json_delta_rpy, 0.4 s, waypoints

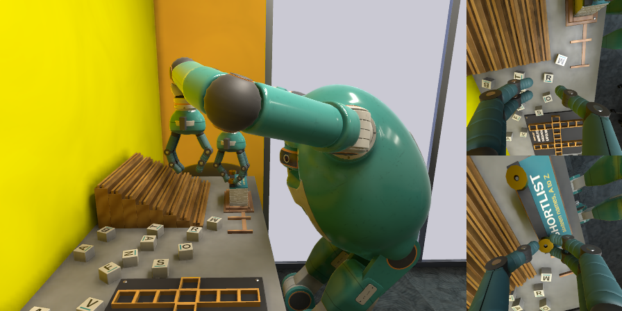R 329 -22 99, -1 0 -100, -93 37 1, 15, tips 0 -16 144, 12 16 146, -12 16 146. L 445 131 182, 0 0 -100, -98 22 1, 35, tips 0 26 146, 12 -26 147, -12 -26 147. Base. Camera 378 946 414, -5 -97 -24, -100 6 -1

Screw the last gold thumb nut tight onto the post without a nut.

{"right": {"position": {"x": -0.9, "y": -0.8, "z": 0.2}, "rotation": {"roll": -0.4, "pitch": -0.1, "yaw": -49.2}, "grip": 0.00, "thumb": {"thumb_x": 0.0, "thumb_y": 16.9, "thumb_z": -7.0}, "index": {"index_x": 0.0, "index_y": -14.2, "index_z": -5.1}, "middle": {"middle_x": 0.0, "middle_y": -13.1, "middle_z": -5.0}}, "left": {"position": {"x": 0.0, "y": -0.1, "z": 0.2}, "thumb": {"thumb_x": 0.0, "thumb_y": 0.3, "thumb_z": 0.1}, "index": {"index_x": 0.0, "index_y": -0.6, "index_z": 0.1}, "middle": {"middle_x": 0.0, "middle_y": 0.4, "middle_z": -0.1}}}
